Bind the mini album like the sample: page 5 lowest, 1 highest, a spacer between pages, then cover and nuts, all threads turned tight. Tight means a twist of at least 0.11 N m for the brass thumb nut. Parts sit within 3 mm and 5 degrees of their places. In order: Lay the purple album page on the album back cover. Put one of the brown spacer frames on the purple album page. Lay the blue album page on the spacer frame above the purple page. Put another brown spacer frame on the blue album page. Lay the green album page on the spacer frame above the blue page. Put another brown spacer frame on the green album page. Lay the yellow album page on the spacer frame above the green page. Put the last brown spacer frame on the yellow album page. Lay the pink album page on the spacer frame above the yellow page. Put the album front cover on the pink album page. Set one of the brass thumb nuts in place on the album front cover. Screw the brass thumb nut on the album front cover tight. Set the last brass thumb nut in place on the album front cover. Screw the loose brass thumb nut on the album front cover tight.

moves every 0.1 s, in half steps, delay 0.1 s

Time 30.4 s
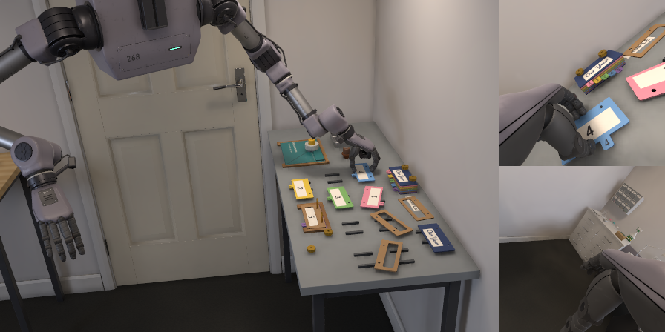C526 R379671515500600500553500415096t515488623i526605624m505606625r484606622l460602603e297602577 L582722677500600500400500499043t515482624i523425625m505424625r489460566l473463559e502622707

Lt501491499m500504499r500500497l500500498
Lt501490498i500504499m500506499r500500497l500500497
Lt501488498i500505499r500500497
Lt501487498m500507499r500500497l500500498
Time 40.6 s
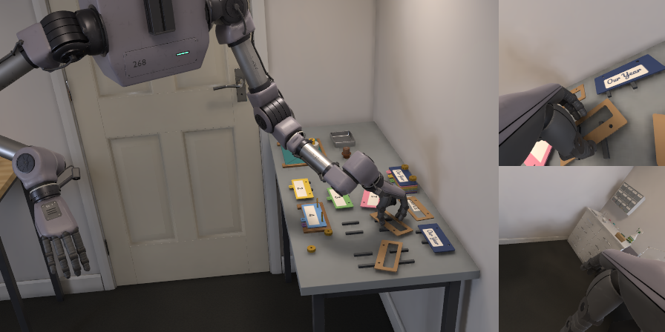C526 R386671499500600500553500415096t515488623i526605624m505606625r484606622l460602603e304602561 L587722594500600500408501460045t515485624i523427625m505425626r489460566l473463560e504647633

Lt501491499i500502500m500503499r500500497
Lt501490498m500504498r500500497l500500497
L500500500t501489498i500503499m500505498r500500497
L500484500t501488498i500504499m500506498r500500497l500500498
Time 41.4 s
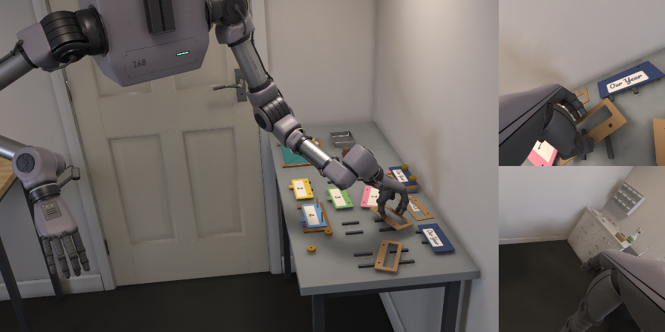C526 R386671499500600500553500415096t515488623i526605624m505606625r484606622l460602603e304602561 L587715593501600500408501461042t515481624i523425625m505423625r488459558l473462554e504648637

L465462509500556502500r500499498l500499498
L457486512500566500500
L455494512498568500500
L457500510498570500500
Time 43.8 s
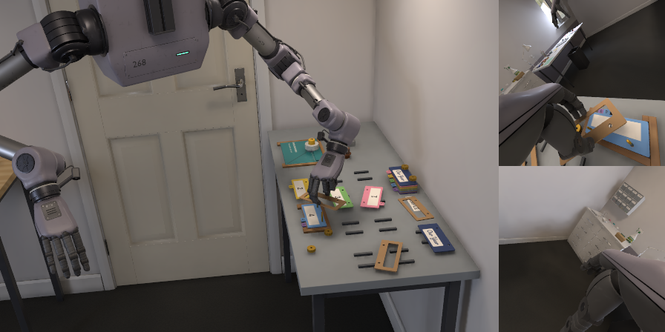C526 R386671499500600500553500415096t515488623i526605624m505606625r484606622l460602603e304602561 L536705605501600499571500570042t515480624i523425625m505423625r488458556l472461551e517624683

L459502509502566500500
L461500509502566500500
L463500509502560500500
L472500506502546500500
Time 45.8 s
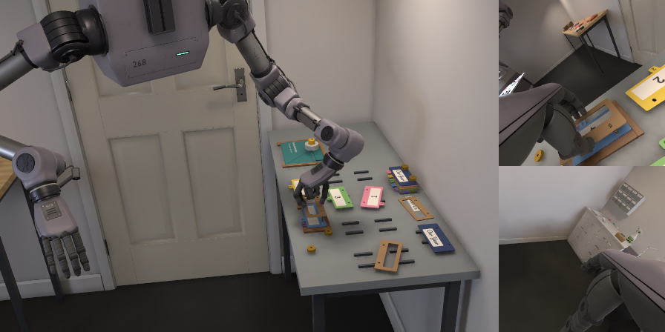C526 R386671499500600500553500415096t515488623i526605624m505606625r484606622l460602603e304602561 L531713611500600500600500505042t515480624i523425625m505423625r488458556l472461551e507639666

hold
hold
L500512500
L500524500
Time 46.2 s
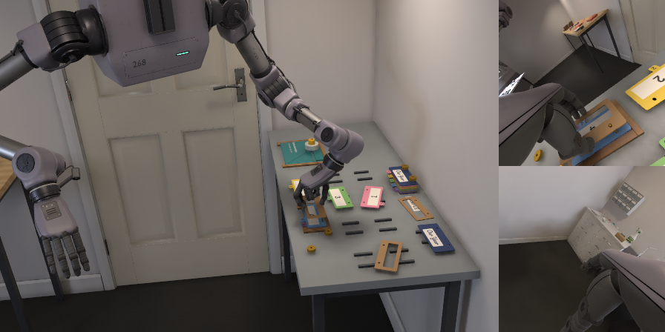C526 R386671499500600500553500415096t515488623i526605624m505606625r484606622l460602603e304602561 L531713611500600500600500505042t515480624i523425625m505423625r488458556l472461551e507640666

L500530498
L500530500
L500524500
L500518500r500499500l500499500
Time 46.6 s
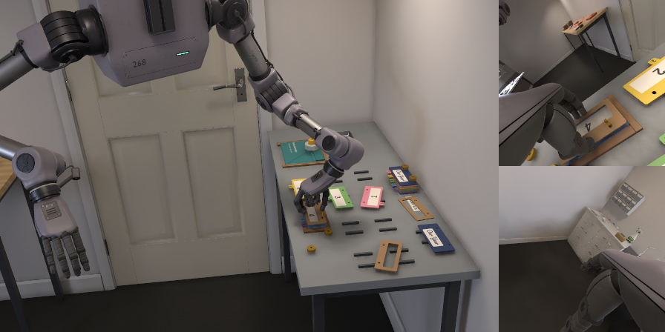C526 R386671499500600500553500415096t515488623i526605624m505606625r484606622l460602603e304602561 L531719611500600500600500505042t515480624i523425625m505423625r488458556l472461551e505642663

Lt501491499i500503500m500505499r500500502l500500501
Lt501499500i500499500m500501500r500501505l500501504
L500500500500502498500t501505500i500496500m500498500r500503509l501503506
Lt500506500i500495500m500497500l501502506
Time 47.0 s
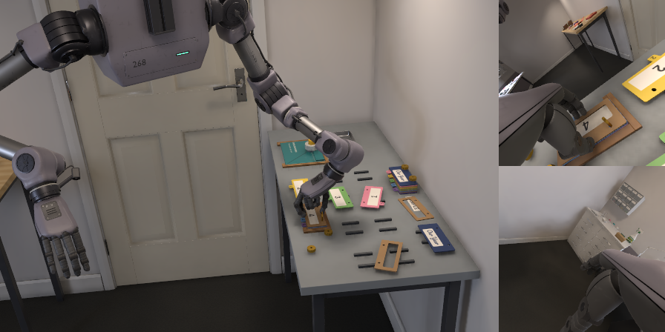C526 R386671499500600500553500415096t515488623i526605624m505606625r484606622l460602603e304602561 L531721610500600500600500505042t515480624i523425625m505422625r488458560l473461554e505643661

Lt500506500i500495500r500501505l500501505
Li500496500m500499500
L500498502i500498500
L500484500t500504500i500497500m500496500
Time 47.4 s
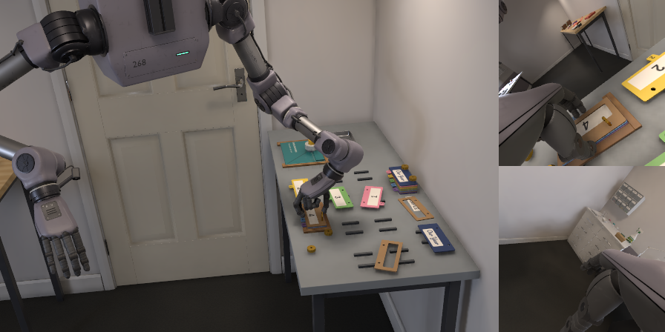C526 R386671499500600500553500415096t515488623i526605624m505606625r484606622l460602603e304602561 L531721610500600500600500504052t515486624i524419625m505420625r489460566l473463560e504643661

L500466502500498500500t500507500i501494500m500493500
L506450505500482500500t500508500i501492500m500492500
L511446511500462500500m500494500
L515458517500440502500
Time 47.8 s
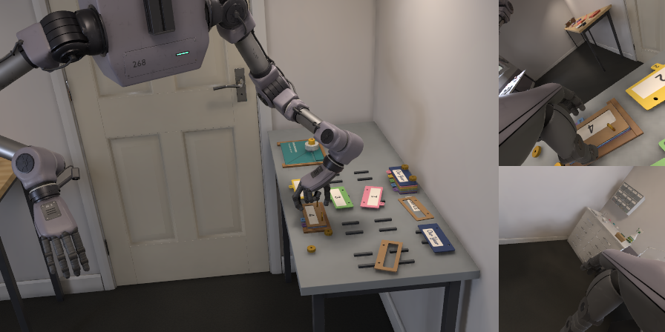C526 R385671499500600500553500415096t515488623i526605624m505606625r484606622l460602603e304602561 L531713611501600500599499512067t515494624i524412625m505412625r489460566l473463560e507640666

L516478521498428502500
L518494523498420502500
L522498522498418500500
L522500522498418500500
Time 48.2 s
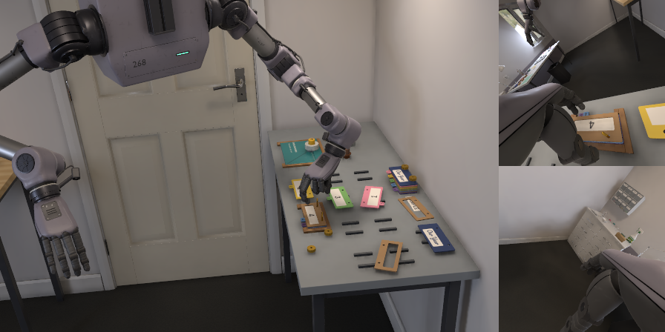C526 R386671499500600500553500415096t515488623i526605624m505606625r484606622l460602603e304602561 L535709615500600501581500559070t515495624i524410625m505410625r489460566l473463560e516624683

L522500522498418500500
L520502522500418500500
L522502522500418498500
L522502522500418498500
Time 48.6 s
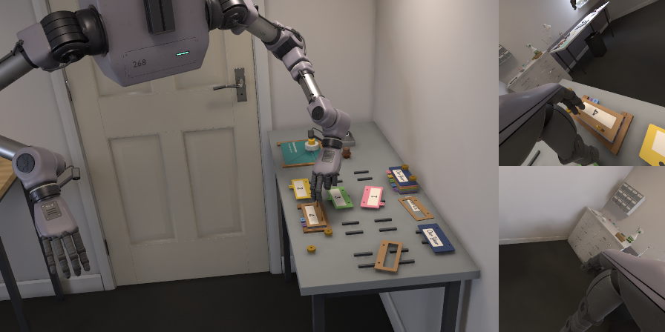C526 R386671499500600500553500415096t515488623i526605624m505606625r484606622l460602603e304602561 L539709619499600501536499593070t515495624i524410625m505410625r489460566l473463560e520610694

L522500522498418498500
L520500520498422498500
L516500519498426498500
L518500519500428498500
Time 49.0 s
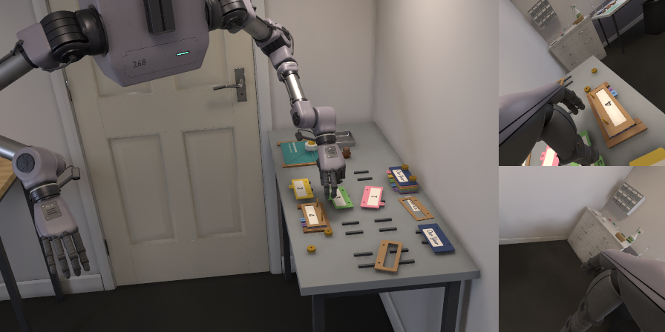C526 R386671499500600500553500415096t515488623i526605624m505606625r484606622l460602603e304602561 L543709624499600501482499598070t515495624i524410625m505410625r489460566l473463560e511608701

L518500521500428498500
L518502521500428498500
L518504521500424498500
L520504520500420498500
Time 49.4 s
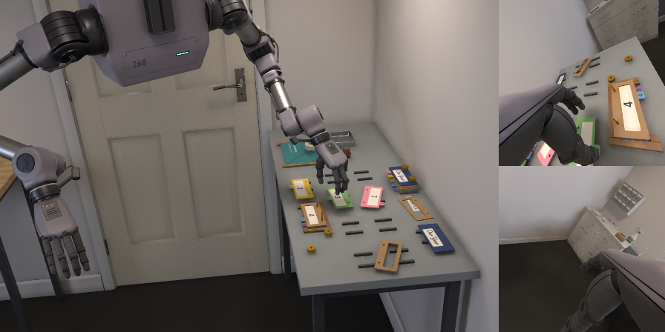C526 R386671499500600500553500415096t515488623i526605624m505606625r484606622l460602603e304602561 L547709628499600501437499578070t515495624i524410625m505410625r489460566l473463560e498613703

L522504520500418498500
L522506522500418498500
L520510522500420498500
L518518521500426500500
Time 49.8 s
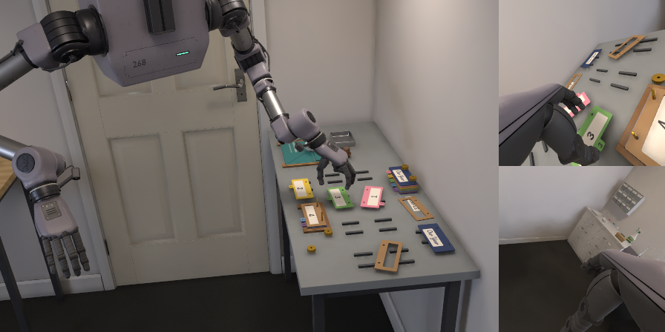C526 R386671499500600500553500415096t515488623i526605624m505606625r484606622l460602603e304602561 L551710632500600500405500531070t515495624i524410625m505410625r489460566l473463560e489620700

L515532515500440500500
L511540509500458500500
L504544506502476500500
L500536502502492500500
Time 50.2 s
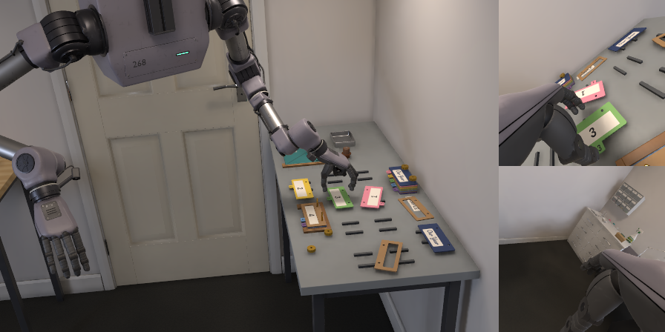C526 R386671499500600500553500415096t515488623i526605624m505606625r484606622l460602603e304602561 L554716635500600499400500493070t515495624i524410625m505410625r489460566l473463560e484629692

L500520500
L500506500
hold
hold
L500508500
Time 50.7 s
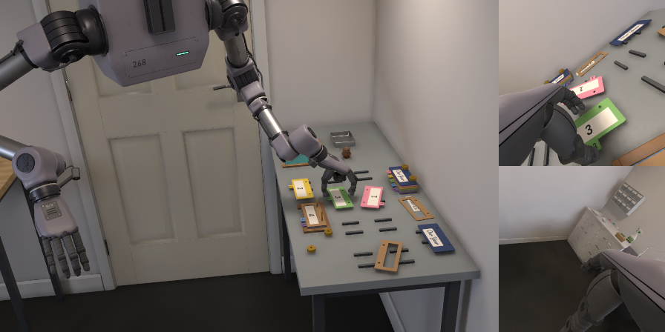C526 R386671499500600500553500415096t515488623i526605624m505606625r484606622l460602603e304602561 L554720635500600500400500492070t515495624i524410625m505410625r489460566l473463560e482633688

L500514500500498500500t500496500i500503500m500502500
L500512500t500493500i499506500m500505500
L500504500500502500500t500490500i499509500m500509500
Lt500494500i499506500m500510500
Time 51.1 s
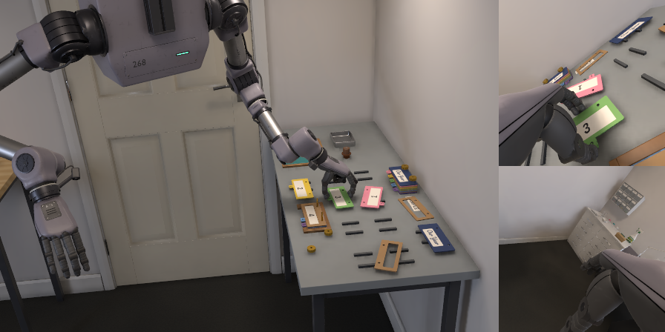C526 R386671499500600500553500415096t515488623i526605624m505606625r484606622l460602603e304602561 L554722635500600500400500491062t515491624i524415625m505414625r489460566l473463560e482634687

Lt500495500i500505500m500505500
Lt500501500i500505500m500500501
Lt500496500i500501500m500502500
Lt501490499i500504500m500505499r500500498l500500498
Lt501483498i499507499m500508498r500500497l500500497
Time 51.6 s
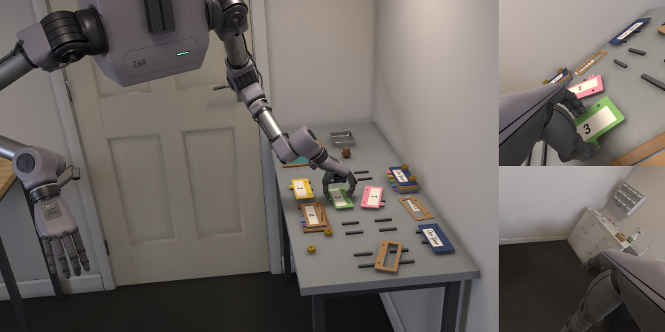C526 R386671499500600500553500415096t515488623i526605624m505606625r484606622l460602603e304602561 L554722635500600500400500492055t515488624i523420625m505418625r489460566l473463560e482633687

L500500500t501482498m500509498r500500497
L500484500r500500497l500500497
L500464500r500500497
L500438496r500500497l500500498
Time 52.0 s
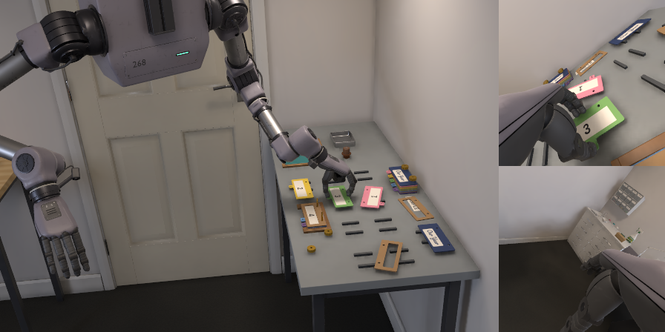C526 R386671499500600500553500415096t515488623i526605624m505606625r484606622l460602603e304602561 L554720635500600500400500492054t514488624i523420625m505418625r489460562l473463556e482633688

L497426488r500500497l500500498
L489436459500502500500
L478458430r500499497l500499498
L470480408500504500500
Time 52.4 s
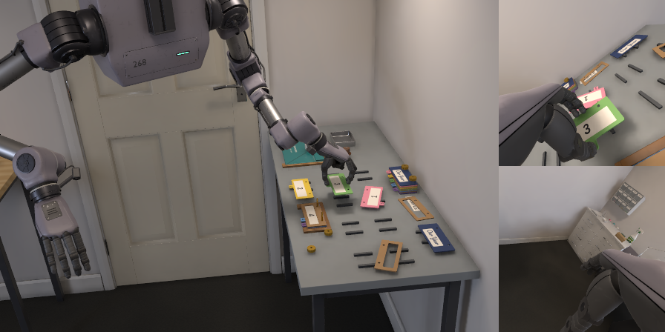C526 R386671500500600500553500415096t515488623i526605624m505606625r484606622l460602603e304602561 L552707630500600500400500493054t514488624i523420625m505418625r489460559l473463554e485628693

L470494410500504500500
L478500432500504500500r500499499l500499499
L486502451
L494502476
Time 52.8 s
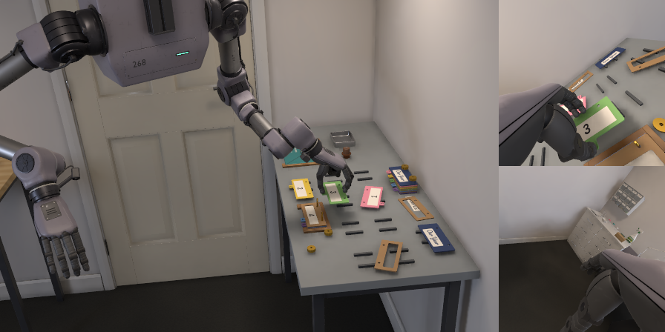C526 R385671499500600500553500415096t515488623i526605624m505606625r484606622l460602603e304602561 L547705614500600500400500495054t514488624i523420625m505418625r488459557l473461552e474640678

L497500492r500499499l500499499
hold
hold
L484502497
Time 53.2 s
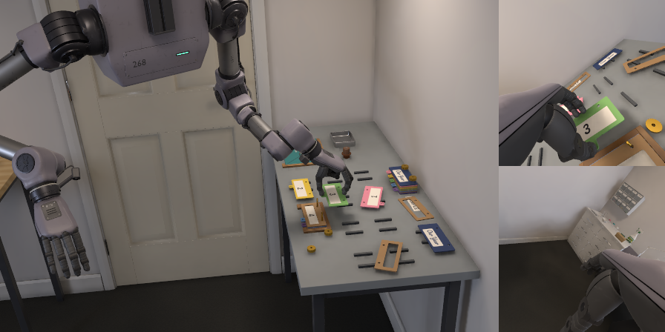C526 R386671499500600500553500415096t515488623i526605624m505606625r484606622l460602603e304602561 L546705612500600500400500495054t514488624i523420625m505418625r488457556l472460551e472642675

L465506495
L445510495500498500500
L439510493
L439512493500498500500
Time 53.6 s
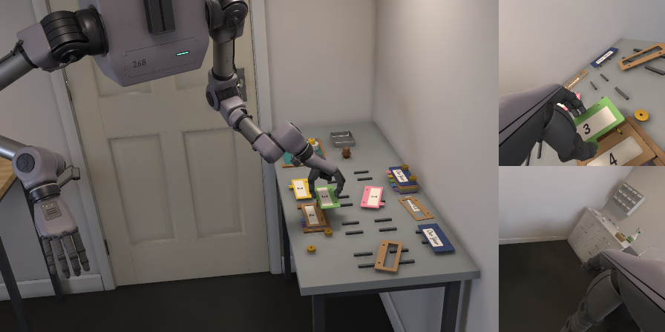C526 R386671499500600500553500415096t515488623i526605624m505606625r484606622l460602603e304602561 L539707611500600500400500494054t514488624i523420625m505418625r488457556l472460551e465642673

L445516493
L466520497
L486522499
L498518500
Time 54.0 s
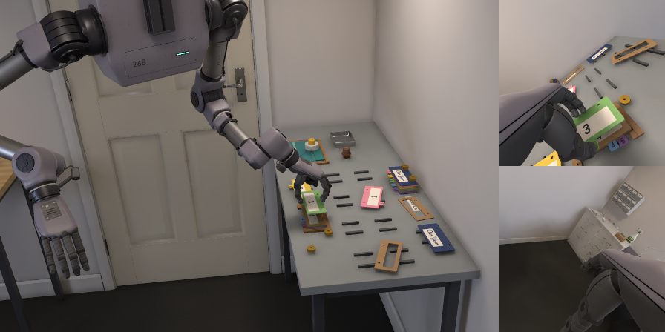C526 R385671499500600500553500415096t515488623i526605624m505606625r484606622l460602603e304602561 L529710610501600500400501494054t514488624i523420625m505418625r488457556l472460551e453641669

L500512500498498502500
L500508500
L500508502500500500500
hold
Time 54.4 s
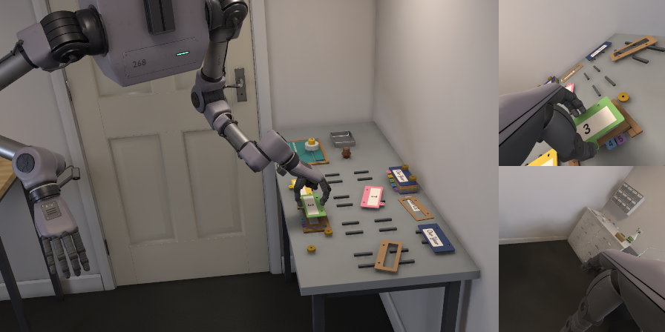C526 R386671499500600500553500415096t515488623i526605624m505606625r484606622l460602603e304602561 L529713610500600500400500493054t514488624i523420625m505418625r488457556l472460551e453641668

L500502500
hold
hold
L500510500
L500522500
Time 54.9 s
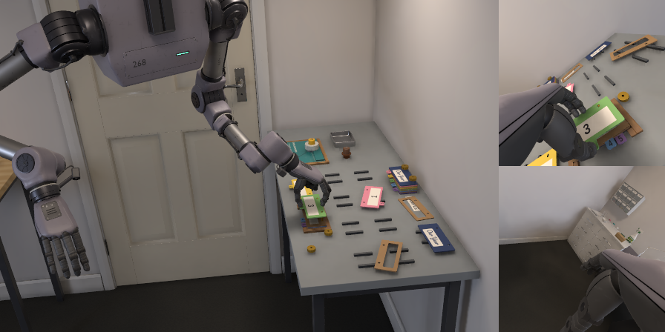C526 R386671499500600500553500415096t515488623i526605624m505606625r484606622l460602603e304602561 L529713610500600500400500493054t514488624i523420625m505418625r488457556l472460551e453642668

L500528500
L500526500
L500522500
L500516500l500499500
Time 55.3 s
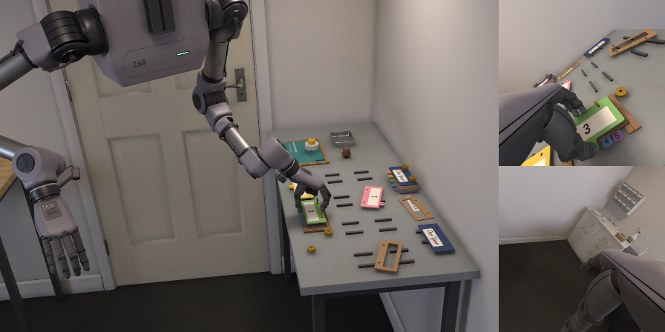C526 R386671499500600500553500415096t515488623i526605624m505606625r484606622l460602603e304602561 L529719610500600500400500493054t514488624i523420625m505418625r488457556l472460551e454642667

Lt502488499i500504500m500506499r500501502l500500502
L500502500500502500500t501498500i500498500m500500499r500501505l501502505
Lt501504500i501494500m500496500r500501507l500502505
Lt500506500i501493500m500496500r500500507l500501505
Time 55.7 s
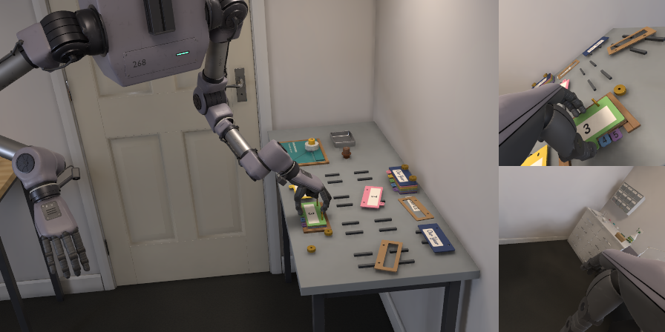C526 R386671499500600500553500415096t515488623i526605624m505606625r484606622l460602603e304602561 L529720610500600500400500494055t515488624i524419625m505417625r488459559l473462554e455643667

Lt500506500m500496500r500501505l500501504
Lt500503500r500501503
L500498500r500501502
L500484500
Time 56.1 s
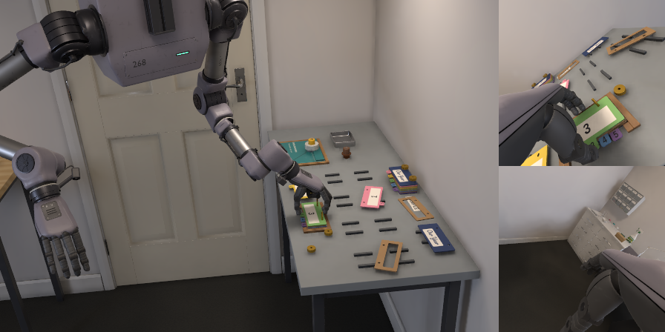C526 R386671499500600500553500415096t515488623i526605624m505606625r484606622l460602603e304602561 L529720610500600500400500494066t515493624i524413625m505413625r489460565l473463559e455643667

L502466498
L513450485500504500500
L527444468500508500500t500498500i500502500m500502500
L547462442500512500500t500495500i500505500m500505500
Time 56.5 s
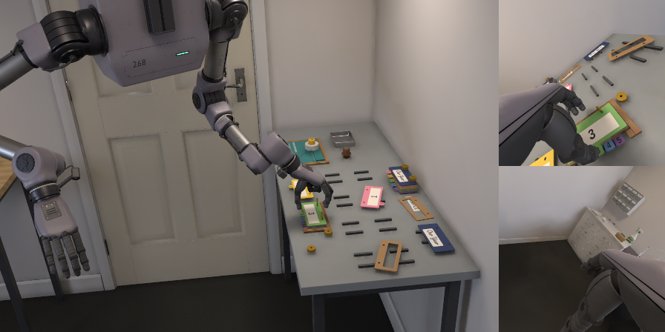C526 R385671499500600500553500415096t515488623i526605624m505606625r484606622l460602603e304602561 L531713608500600500400500496066t515494624i524413625m505413625r489460566l473463559e454642667

L560484427500514500500i500502500m500502500r500500499
L567498416500516500500t500499500i500501500r500500499
L569500416500518500500t500499500i500501500m500501500r500501500
L571500414500518500500t501493500i500504500m500504500r500500499l500500499
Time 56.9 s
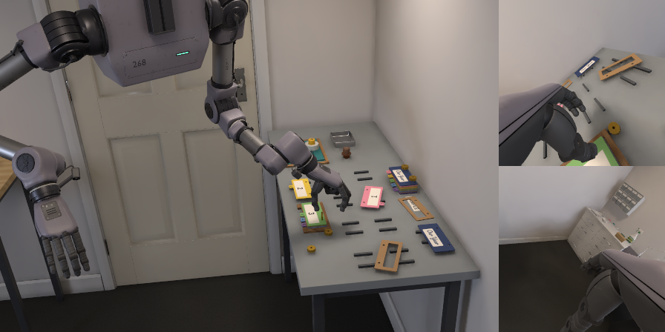C526 R386671499500600500553500415096t515488623i526605624m505606625r484606622l460602603e304602561 L543709593500600500400500507059t515490624i524416625m505415625r489460565l473463559e464648659

L569498418500518500500t500499500i500501500m500501500r500500501l500500501
L569498416500518500500m500501500l500500501
L569500416500518500500i500499500r500500501
L567500416500518498500
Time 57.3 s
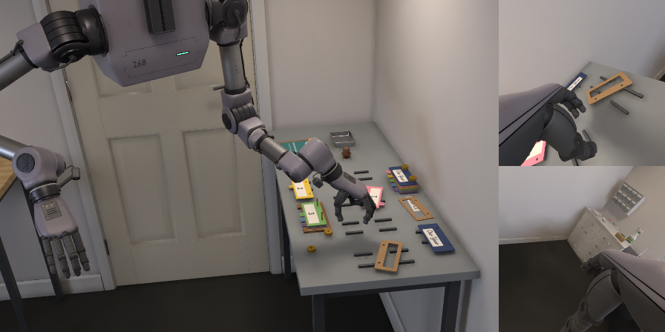C526 R386671499500600500553500415096t515488623i526605624m505606625r484606622l460602603e304602561 L557709576499600500402499519056t515488624i524418625m505418625r489460566l473463560e478651644

L565500418500518498500
L564502420498518500500
L562508427498516500500
L546528448500510498500
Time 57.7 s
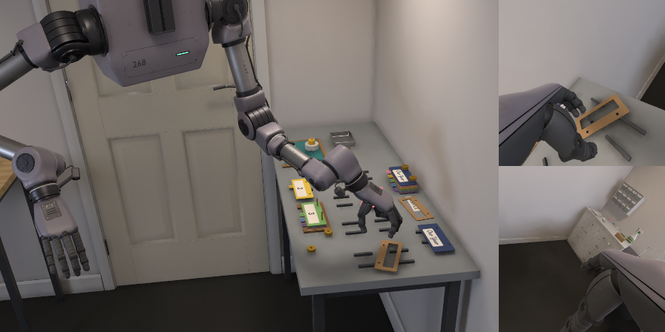C526 R386671499500600500553500415096t515488623i526605624m505606625r484606622l460602603e304602561 L571710559500600500405500532056t515489624i524418625m505418625r489460566l473463560e491651628

L527546466500506498500
L509552485500504500500
L502542496
L498522502
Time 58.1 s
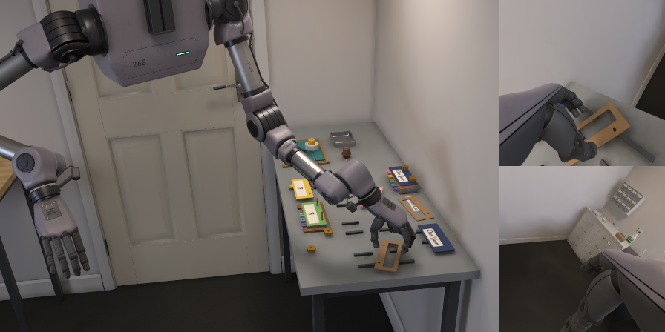C526 R386671499500600500553500415096t515488623i526605624m505606625r484606622l460602603e304602561 L576718553500600501407499536056t515489624i524418625m505418625r489460566l473463560e498648618

L498508500
hold
hold
L500508502500498500500
L500514502t500498500i500502500m500501500
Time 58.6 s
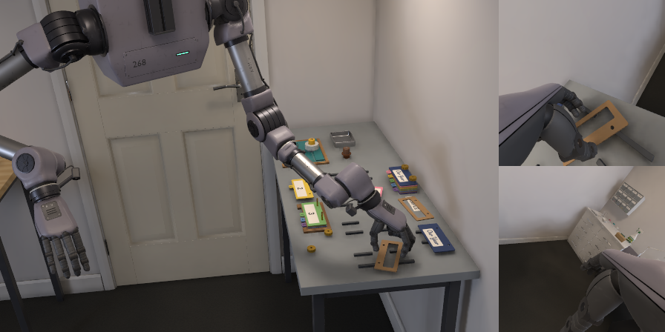C526 R386671499500600500553500415096t515488623i526605624m505606625r484606622l460602603e304602561 L576720553500600500407500536056t515489624i524418625m505418625r489460566l473463560e499647617

L500512500t500495500i500505500m500505500
L502504500500502500500t500491500i499508500m500508500
Lt500489500i499510500m500510500
L500500500t500498500i500501500m500500499l500500499
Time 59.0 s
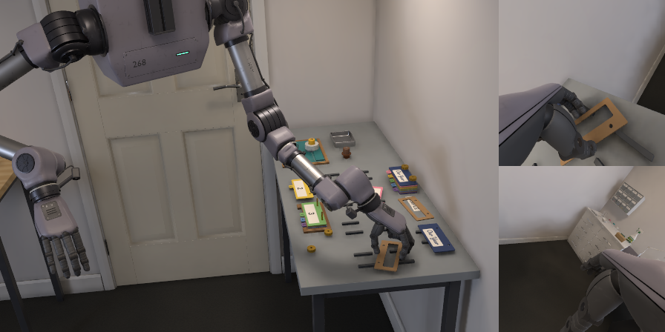C526 R386671499500600500553500415096t515488623i526605624m505606625r484606622l460602603e304602561 L576722553500600500407500536048t515485624i523422625m505422625r489460566l473463560e499647616

Lt501495499i500500499m500499500r500500498l500500498
Lt501494498m500500499r500500497l500500497
Lt501493499i500501500m500502500r500500497
Lt500493499r500500497l500500497
